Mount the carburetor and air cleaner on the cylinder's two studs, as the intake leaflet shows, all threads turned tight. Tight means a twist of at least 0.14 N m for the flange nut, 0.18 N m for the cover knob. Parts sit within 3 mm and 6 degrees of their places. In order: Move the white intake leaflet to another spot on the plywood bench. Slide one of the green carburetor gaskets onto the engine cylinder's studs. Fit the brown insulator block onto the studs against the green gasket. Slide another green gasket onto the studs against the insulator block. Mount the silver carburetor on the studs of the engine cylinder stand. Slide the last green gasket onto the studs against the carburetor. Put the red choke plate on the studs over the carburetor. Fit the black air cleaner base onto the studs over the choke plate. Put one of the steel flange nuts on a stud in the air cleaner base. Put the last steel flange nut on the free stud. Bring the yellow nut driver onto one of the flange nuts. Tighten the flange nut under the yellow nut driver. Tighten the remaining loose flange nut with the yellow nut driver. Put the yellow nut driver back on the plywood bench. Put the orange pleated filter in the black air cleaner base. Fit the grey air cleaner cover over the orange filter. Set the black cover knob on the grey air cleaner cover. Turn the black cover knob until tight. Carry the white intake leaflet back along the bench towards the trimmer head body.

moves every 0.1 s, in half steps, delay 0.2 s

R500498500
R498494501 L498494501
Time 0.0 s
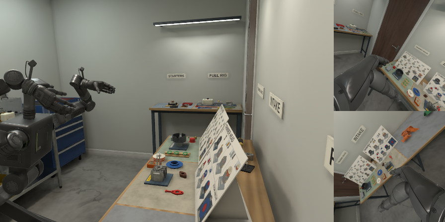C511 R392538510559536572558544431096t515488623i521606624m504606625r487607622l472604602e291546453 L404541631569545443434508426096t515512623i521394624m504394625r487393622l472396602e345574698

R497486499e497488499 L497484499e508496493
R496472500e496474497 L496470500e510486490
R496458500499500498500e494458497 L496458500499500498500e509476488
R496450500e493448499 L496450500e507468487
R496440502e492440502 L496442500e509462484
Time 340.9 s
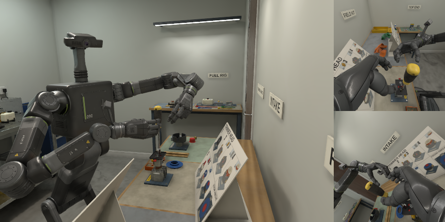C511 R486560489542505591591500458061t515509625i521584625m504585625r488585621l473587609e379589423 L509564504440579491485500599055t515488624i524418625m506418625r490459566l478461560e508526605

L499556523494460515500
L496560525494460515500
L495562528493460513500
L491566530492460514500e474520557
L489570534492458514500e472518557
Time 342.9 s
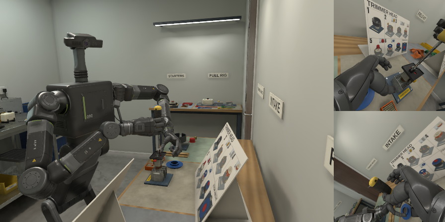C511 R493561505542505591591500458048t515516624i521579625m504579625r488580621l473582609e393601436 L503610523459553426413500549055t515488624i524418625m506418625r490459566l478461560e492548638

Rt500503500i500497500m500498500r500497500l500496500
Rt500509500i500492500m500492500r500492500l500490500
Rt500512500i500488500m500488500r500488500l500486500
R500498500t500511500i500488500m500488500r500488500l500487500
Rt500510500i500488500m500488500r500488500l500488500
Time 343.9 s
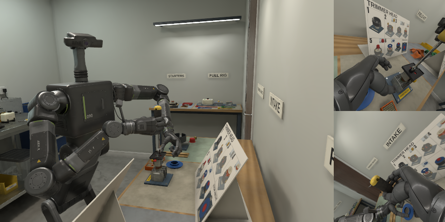C511 R493561506542505591591500458026t515527624i521568626m504567625r488565622l472566609e394601437 L503610523459553426413500549055t515488624i524418625m506418625r490459566l478461560e492548638

Rt504535485i499477492m500488496l500497500
Rr501493498
hold
Rm501489496
hold
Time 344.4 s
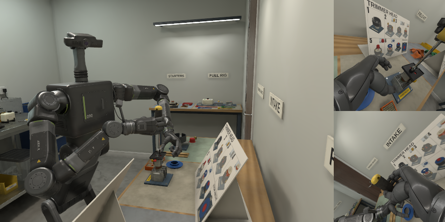C511 R493561506542505591591499458024t515528624i520568625m504567625r488565622l472563609e394601437 L503610523459553426413500549055t515488624i524418625m506418625r490459566l478461560e492548638

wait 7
R495500496 L498498496
hold
hold
hold
R499494498
R499488498
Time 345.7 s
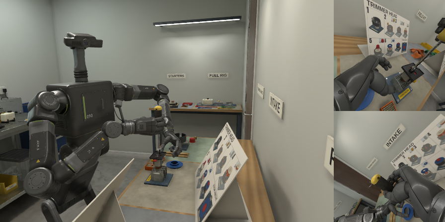C511 R493561505542505591591499458024t515528624i520568625m504567625r488565622l472563609e393601436 L503610523459553426413500549055t515488624i524418625m506418625r490459566l478461560e492548637

R499478498
R497470499
R497462499
R496458497
R496460497t502535485r500495498
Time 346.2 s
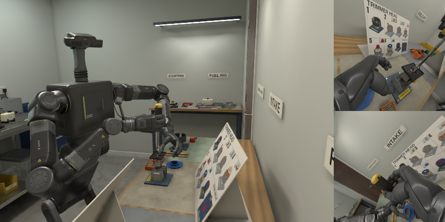C511 R493557505542505591591500458024t517528624i520568625m504566625r488563621l472563609e396599436 L503610523459553426413500549055t515488624i524418625m506418625r490459566l478461560e492548637

R496466497502498499500
R496480484508486498500
R494492469513476495500
R494502460515474494500e463426420
R493504463513478495500t501535485i501477492e469420428
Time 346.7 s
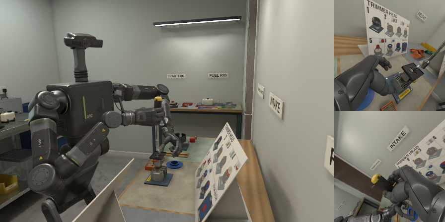C511 R492551502533500594594500467024t517528624i520568625m504566625r488563621l472563609e397594430 L503610523459553426413500549055t515488624i524418625m506418625r490459566l478461560e492548637

R495504471511480496500e481430444
R502504470512482498500
R503504469512482498500e493498495
R503502469514480497500e498540526
R499502469515476494500e506566549
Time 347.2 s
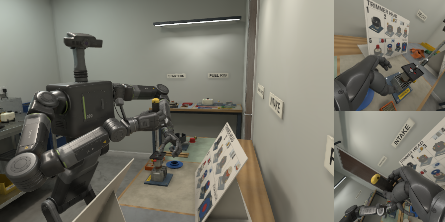C511 R492552495519491598598500481024t516528624i522568625m504566625r488564621l472563609e392581419 L503610523459553426413500549055t515488624i524418625m506418625r490459566l478461560e492548637

R500504463517472493500e515570560
R500508459518470492500e526558556
R504510457521466493500
R506510458521466493500
R508510457521466493500
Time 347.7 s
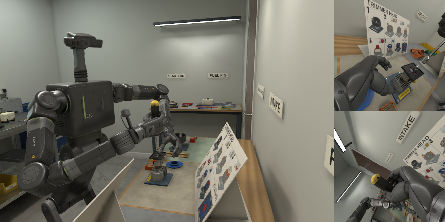C511 R492553487497477597600497503024t516528624i522568625m504566625r488564621l472563609e397595431 L503610523459553426413500549055t515488624i524418625m506418625r490459566l478461560e492548637

R510510460518468492500t500535484
R511512462518468492500
R512512464518468492500e569492538
R512514464521466493500e575488545
R511512471518470495500e570486544
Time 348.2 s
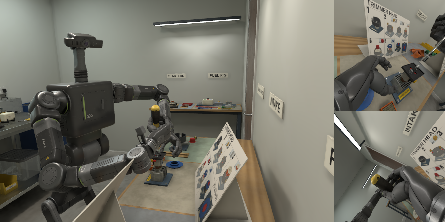C511 R494556477470463588595488528024t515528624i522568625m504566625r488564621l472563609e410596439 L503610523459553426413500549055t515488624i524418625m506418625r490459566l478461560e492548637

R505506484511482496500
hold
R495498498
hold
R497500499
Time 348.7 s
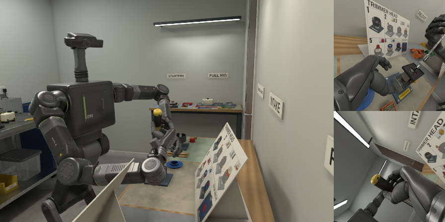C511 R495557473457457579590483539024t515528624i522567625m504566625r488564621l472563609e419594445 L503610523458553426413500549055t515488624i524418625m506418625r490459566l478461560e492548637

R497514504503500501500
R498532508508498502500
R496540509
R497532506505500502500
R496520502
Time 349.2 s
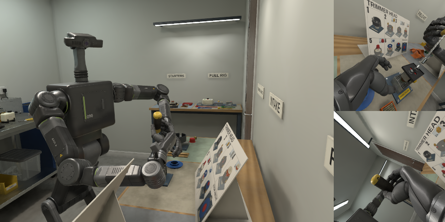C511 R495562474457454578590483539024t515528624i522567625m504566625r488564621l472563609e419596447 L503610523458553426413500549055t515488624i524418625m506418625r490459566l478461560e492548637

R497514499
R496506502
R496502505
R496500509
R494498510t502535485
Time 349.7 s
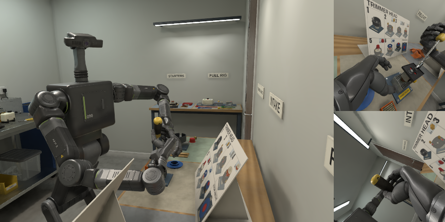C511 R495566474458453577590482539024t515528624i522568625m504566625r488564621l472563609e418597449 L503610523459553426413500549055t515488624i524418625m506418625r490459566l478461560e492548637

R495498512
R493498513
R495500512
hold
hold
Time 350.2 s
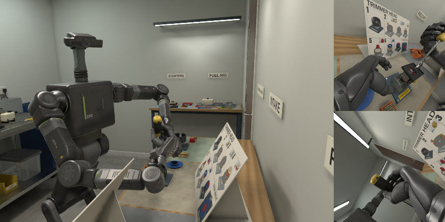C511 R494565476458453578590482539024t516528624i522568625m504566625r488564621l472563609e418598449 L503610522458553426413500549055t515488624i524418625m506418625r490459566l478461560e492548637

hold
R494500506495512507500
R491496509492524514500
R485494510490534519500t500535485m500491497r500496499
R483494511490536519500e419528476
R485496510490536519500
